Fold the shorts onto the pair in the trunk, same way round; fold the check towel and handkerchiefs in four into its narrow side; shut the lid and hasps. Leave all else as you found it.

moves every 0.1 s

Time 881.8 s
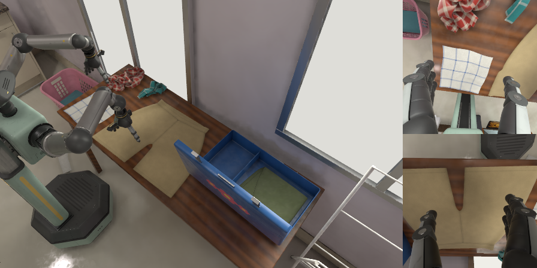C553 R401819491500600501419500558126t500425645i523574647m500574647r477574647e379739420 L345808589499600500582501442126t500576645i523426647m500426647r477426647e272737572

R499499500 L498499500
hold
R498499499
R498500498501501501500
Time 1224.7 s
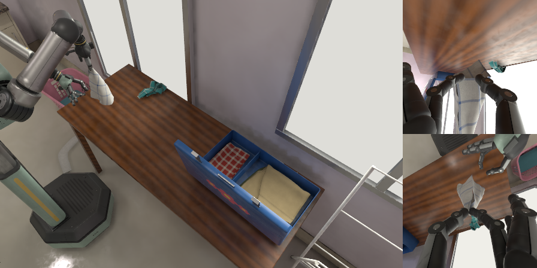C553 R348771568500600500451500587000t500489645i523578645m500505647r477578645e369672500 L322826573575564486518500598019t500519645i523397629m500483646r477397629e207739607

hold
hold
hold
hold
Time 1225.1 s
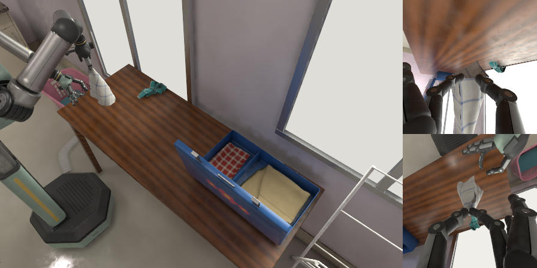C553 R348770569500600500451500587000t500489645i523578645m500505647r477578645e369672500 L322826573575564486518500598019t500519645i523397629m500483646r477397629e207739607

hold
hold
hold
hold
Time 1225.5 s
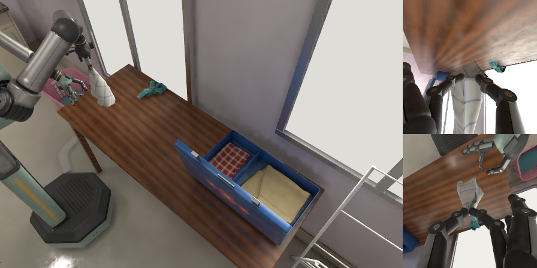C553 R348771569500600500451500587000t500489645i523578645m500505647r477578645e369672500 L322826573575564486518500598019t500519645i523397629m500483646r477397629e207739607

hold
hold
hold
hold
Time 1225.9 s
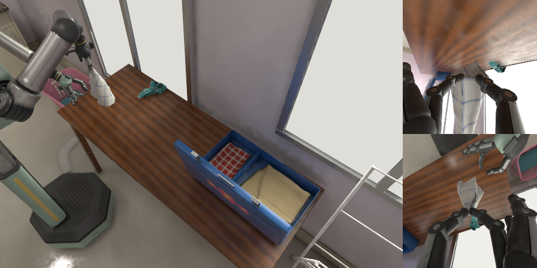C553 R348771569500600500451500587000t500489645i523578645m500505647r477578645e369672500 L322826573575564486518500598019t500519645i523397629m500483646r477397629e207739607

hold
hold
hold
hold
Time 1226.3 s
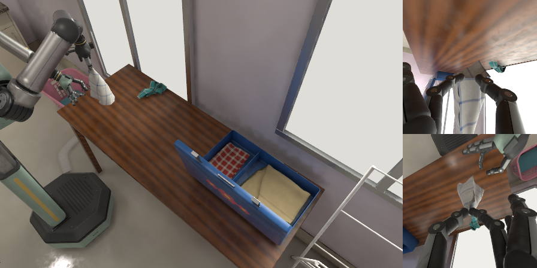C553 R348771569500600500451500587000t500489645i523578645m500505647r477578645e369672500 L322826573575564486518500598019t500519645i523397629m500483646r477397629e207739607

hold
hold
hold
hold
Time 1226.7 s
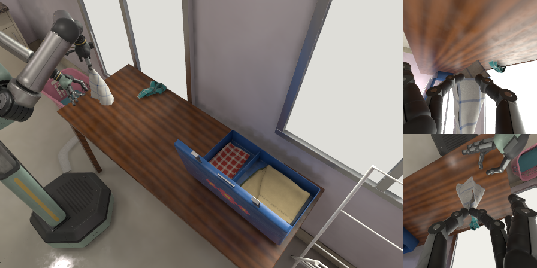C553 R348770569500600500451500587000t500489645i523578645m500505647r477578645e369672500 L322826573575564486518500598019t500519645i523397629m500483646r477397629e207739607

hold
hold
hold
hold
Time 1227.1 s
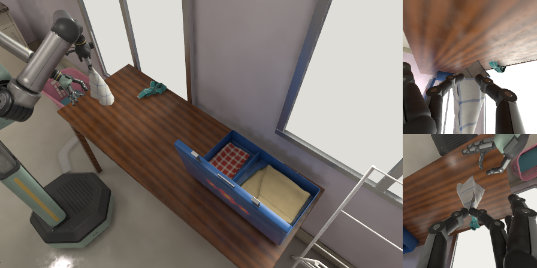C553 R348771569500600500451500587000t500489645i523578645m500505647r477578645e369672500 L322826573575564486518500598019t500519645i523397629m500483646r477397629e207739607

hold
hold
hold
hold
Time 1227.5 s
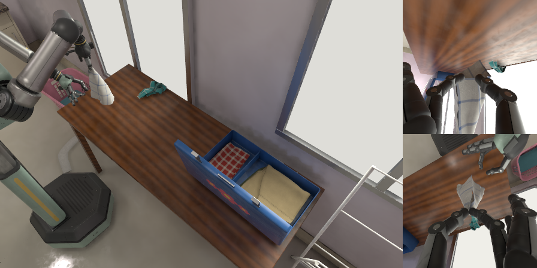C553 R348771569500600500451500587000t500489645i523578645m500505647r477578645e369672500 L322826573575564486518500598019t500519645i523397629m500483646r477397629e207739607

hold
hold
hold
hold
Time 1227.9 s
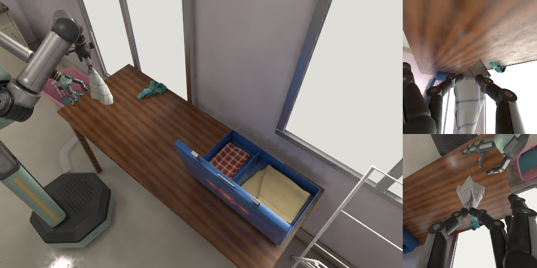C553 R348771569500600500451500587000t500489645i523578645m500505647r477578645e369672500 L322826573575564486518500598019t500519645i523397629m500483646r477397629e207739607

hold
hold
R500499498500501500500 L500499499500499500500t500499500
R500499498500502500500 L500499499500498500500t500498500m500502500
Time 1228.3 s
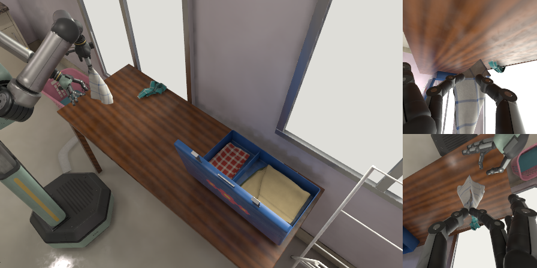C553 R348770568500600500451500587000t500489645i523578645m500505647r477578645e369672500 L322826573575564487517500598019t500519645i523397629m500483646r477397629e207739607

R500499498500503500500 L500499498500497500500t500494498i500503503m500508497r500502502
R500499498500504500500 L500499498500497500500t500499500i500501500m500501500r500501500
R500500498500505500500 L500499498500496500500
R500500498501506500500 L501499498500495500500i500499499r500499499
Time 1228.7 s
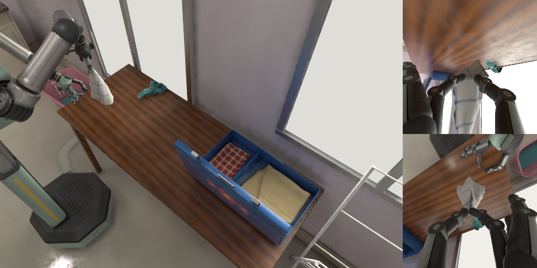C553 R348771568500600500457500590000t500489645i523578645m500505647r477578645e369673501 L322826573576564490512500599013t500517644i523400632m500486646r477400632e207740607

R500499498501506500500 L501499497500494500500i500496496r500496496
R500499498500507500500 L501499496500493500500i500496496r500496496
R500499499500508500500 L502499497500493500500i500496497r500496496
R500499499500508500500 L502500497501493500500i500498498r500498498
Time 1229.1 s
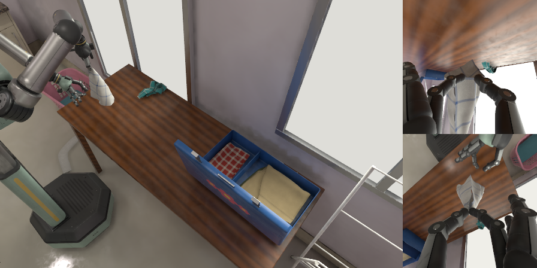C553 R348771568500600500467500594000t500489645i523578645m500505647r477578645e370674500 L323826573577564498503501600016t500517645i523400631m500484646r477401632e208742606

R500499498500508500500 L502500497501493500500i500497497
R500499498500508500500 L503499496500493500500i500499499
R500499498500508500500 L504498496500492500500e510506501
R500499498500508500500 L504499496500492500500
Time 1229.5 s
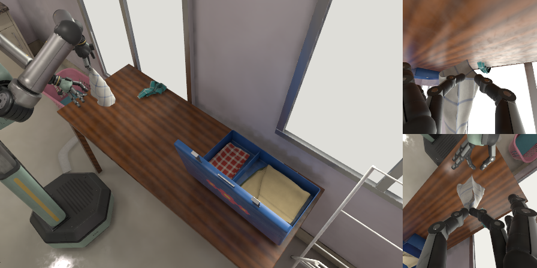C553 R348770568500600500479500598000t500489645i523578645m500505647r477578645e371675501 L324826572576564506491500600016t500517645i523397629m500484646r477401633e210746606

R500500498500507500500 L504499496500494500500r500497498
R500500498501506500500 L503500495500495500500
R500499498501506500500 L505500497500496500500r500496496
R500499498500505500500 L507499499
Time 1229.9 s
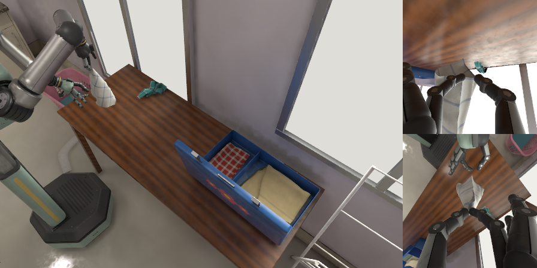C553 R348771568500600500489500599000t500489645i523578645m500505647r477578645e372676500 L326826571575564512483501599016t500517645i523397629m500484646r477399631e213749606

R500499498500503500500 L507499500
R500499499500502500500 L506499500r500499499
hold
R499499498
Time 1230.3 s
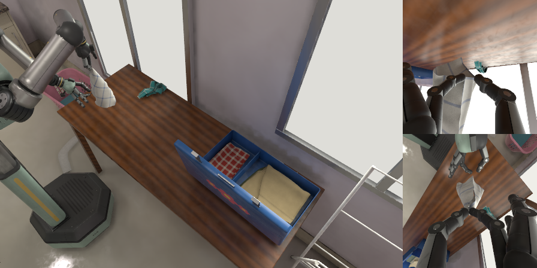C553 R348771569500600500492500600000t500489645i523578645m500505647r477578645e372676501 L328826572575565513483501599016t500517645i523397629m500484646r477397629e215749606

hold
R500499498
hold
hold
hold
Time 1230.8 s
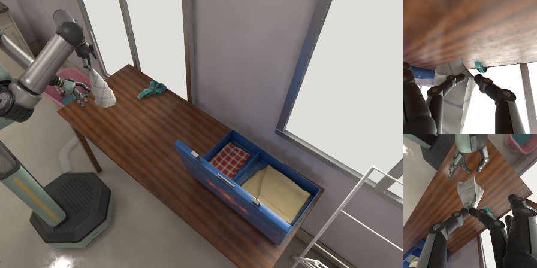C553 R348770569500600500492500600000t500489645i523578645m500505647r477578645e372676501 L328826572575565513483500599016t500517645i523397629m500484646r477397629e215749606

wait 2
L501499499
L502499499
L504499499
L504499499
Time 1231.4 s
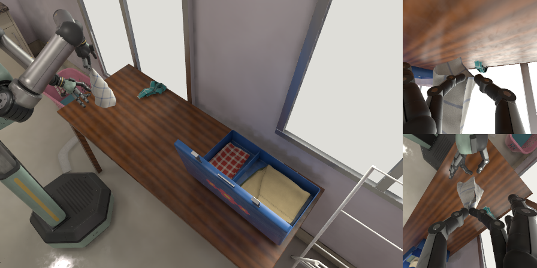C553 R348770569500600500492500600000t500489645i523578645m500505647r477578645e372676501 L329826572575565513483500599016t500517645i523397629m500484646r477397629e216749606

L504499499501500500500
L504499499
L504498499
hold
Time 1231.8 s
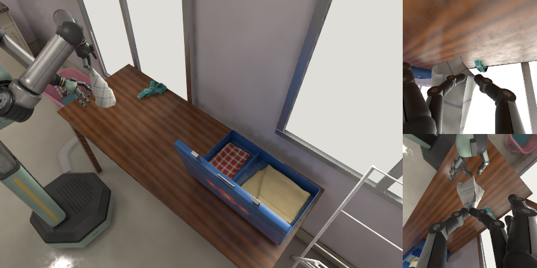C553 R348770569500600500492500600000t500489645i523578645m500505647r477578645e372676501 L331826572575564513483500599016t500517645i523397629m500484646r477397629e218749606

L501499499
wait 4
L500500498
hold
hold
hold
L501500497500500499500
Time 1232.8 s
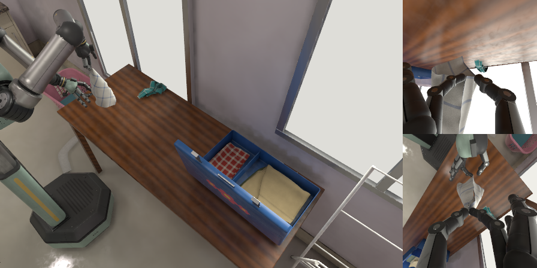C553 R348770569500600500492500600000t500489645i523578645m500505647r477578645e372676501 L331826572575564513483500599016t500517645i523397629m500484646r477397629e218750606

hold
L502499497
L502499497
L502499497
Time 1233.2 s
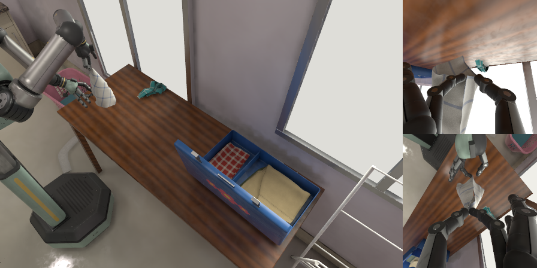C553 R348770569500600500492500600000t500489645i523578645m500505647r477578645e372676501 L332826571576564513483500599016t500517645i523397629m500484646r477397629e219750606

L502499498
hold
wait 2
Lt500497500m500503500
L500500498t500495500m500504500
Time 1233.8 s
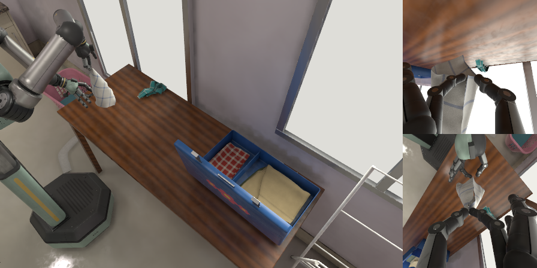C553 R348770569500600500492500600000t500489645i523578645m500505647r477578645e372676501 L333826571576564513483500599014t500517645i523397629m500485646r477397629e219751606

hold
Lt500495500m500504500
Lt500495500m500504500
Lt500495500m500504500
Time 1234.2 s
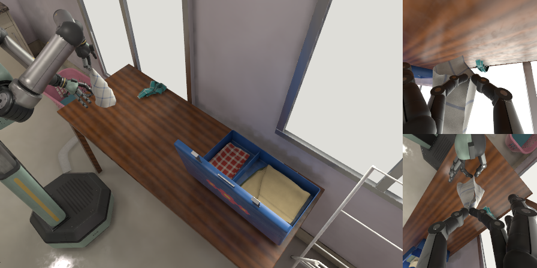C553 R348770569500600500492500600000t500489645i523578645m500505647r477578645e372676501 L333826571576564513483500599004t500511645i523397629m500490646r477397629e219751606

Lt500495500m500504500
Lt500495500m500504500
Lt500495500m500504500
Lt500494500m500505500
Lt500494499m500506499
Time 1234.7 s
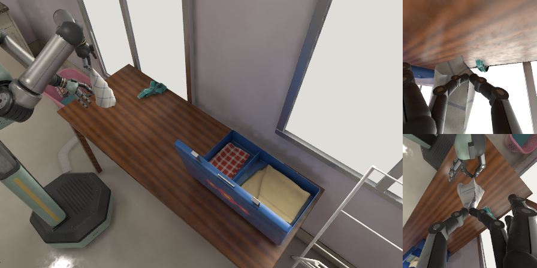C553 R348770569500600500492500600000t500489645i523578645m500505647r477578645e372676501 L333826571576564513483500599000t500508646i523397629m500491648r477397629e219751606

Lt500496499m500505499
Lt500492496i500501501m500511495r500501501
Lt500487494i500506505m500518491r500505504
Lt500483492m500524488r500506505
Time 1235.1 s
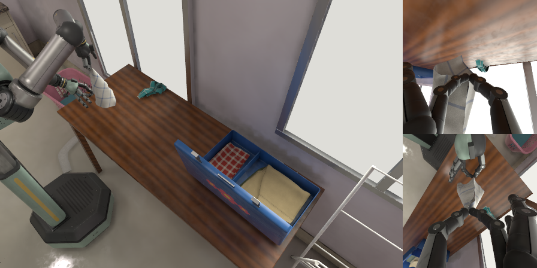C553 R348770569500600500492500600000t500489645i523578645m500505647r477578645e372676501 L333826571576564513483500599000t500507646i523400632m500491648r477400631e219751606

Li500506505r500506505
Li500506505r500506505
Li500506505r500506505
Li500507505r500507505
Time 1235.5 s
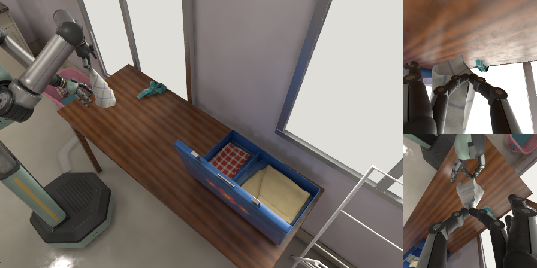C553 R348770569500600500492500600000t500489645i523578645m500505647r477578645e372676501 L333826571576564513483500599000t500507646i523407637m500491648r477407637e219751606

Lr500507504
Lr500507504
Li500503502r500507504
Li500504502r500507504
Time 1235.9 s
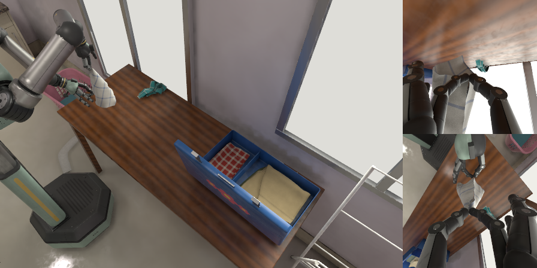C553 R348770569500600500492500600000t500489645i523578645m500505647r477578645e372676501 L333826571576564513483500599000t500507646i523412640m500491648r477415642e219751606

Lr500507504
Lr500506503
Li500504502
Li500504502
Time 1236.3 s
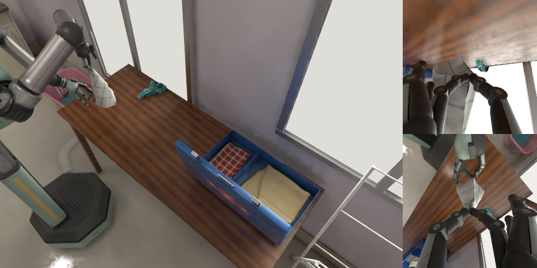C553 R348770569500600500492500600000t500489645i523578645m500505647r477578645e372676501 L333826571576564513483500599000t500507646i523416643m500491648r477421645e219751606

Li500504502
Li500503501r500501500
L499498499i500503501
L498498500i500503501
L497498501
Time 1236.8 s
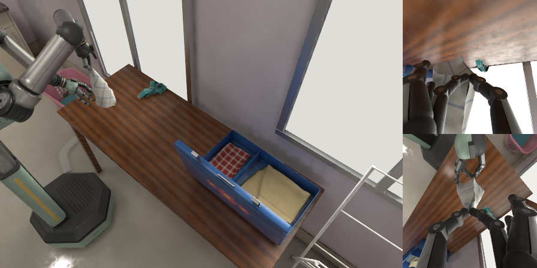C553 R348770569500600500492500600000t500489645i523578645m500505647r477578645e372676501 L332826571576564513483500599000t500507646i523421645m500491648r477423645e219750606

L495497501
L493496502
L492495503500501500500
L492495503
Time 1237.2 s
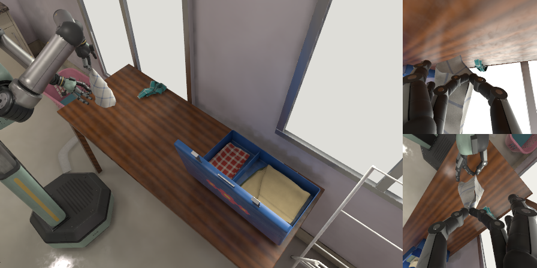C553 R348770569500600500492500600000t500489645i523578645m500505647r477578645e372676501 L330825573576564512484500599000t500507646i523422645m500491648r477423645e215748606

L492495503500500501500
L491496504
L491495503
L492495503
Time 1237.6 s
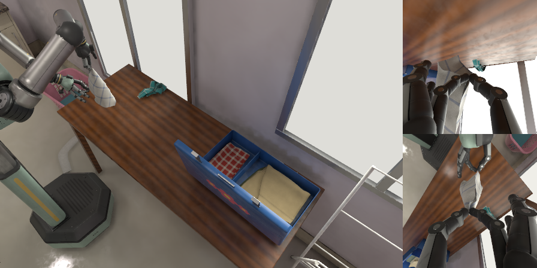C553 R348771569500600500492500600000t500489645i523578645m500505647r477578645e372676501 L326823575575565512484500599000t500507646i523422645m500491648r477423645e211745606

L493496503
L494497502
L496498500
L498498499
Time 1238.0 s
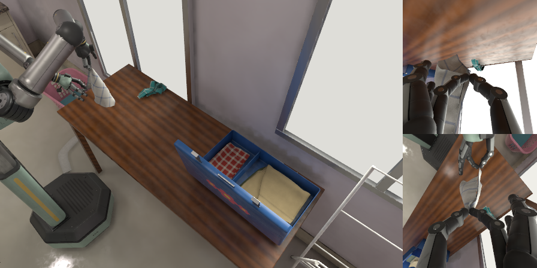C553 R348770569500600500492500600000t500489645i523578645m500505647r477578645e372676501 L323822576575565512484500599000t500507646i523422645m500491648r477423645e208744606

L499499499
hold
hold
hold
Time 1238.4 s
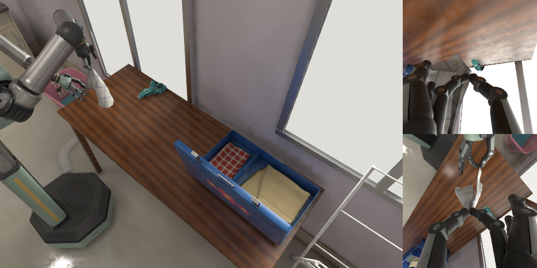C553 R348770569500600500492500600000t500489645i523578645m500505647r477578645e372676501 L323822576575565512484500599000t500507646i523422645m500491648r477423645e207744606

hold
hold
hold
hold
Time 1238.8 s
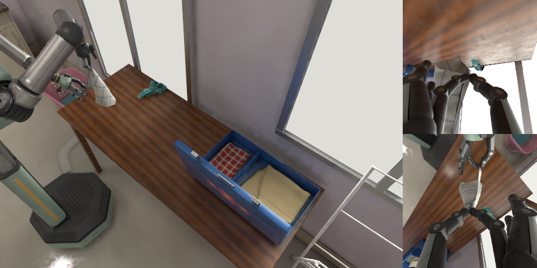C553 R348770569500600500492500600000t500489645i523578645m500505647r477578645e372676501 L323822576575565512484500599000t500507646i523422645m500491648r477423645e207744606

hold
hold
hold
hold
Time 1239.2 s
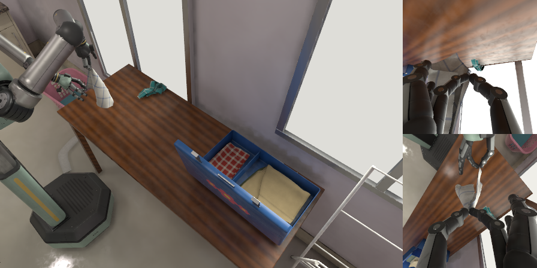C553 R348770569500600500492500600000t500489645i523578645m500505647r477578645e372676501 L323822576575565512484500599000t500507646i523422645m500491648r477423645e207744606

hold
hold
hold
hold
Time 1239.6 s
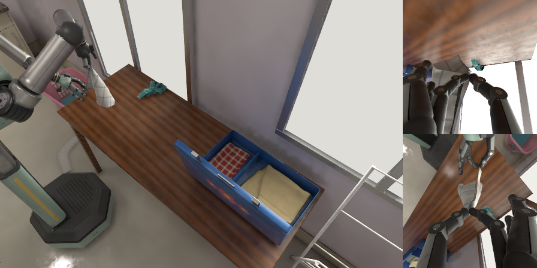C553 R348770569500600500492500600000t500489645i523578645m500505647r477578645e372676501 L323822576575565512484500599000t500507646i523422645m500491648r477423645e207744606

hold
hold
hold
hold
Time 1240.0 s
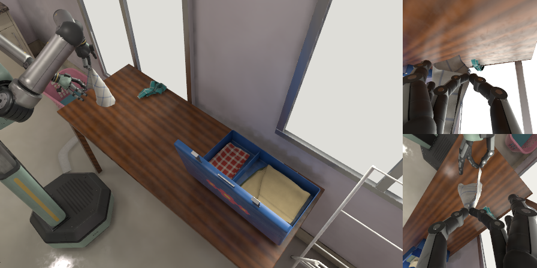C553 R348770569500600500492500600000t500489645i523578645m500505647r477578645e372676501 L323822576575565512484500599000t500507646i523422645m500491648r477423645e207744606

hold
hold
hold
hold
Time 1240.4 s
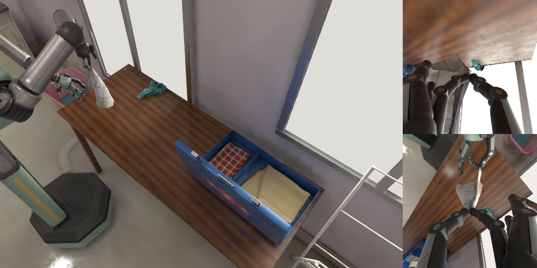C553 R348770569500600500492500600000t500489645i523578645m500505647r477578645e372676501 L323822576575565512484500599000t500507646i523422645m500491648r477423645e207744606

hold
hold
hold
hold
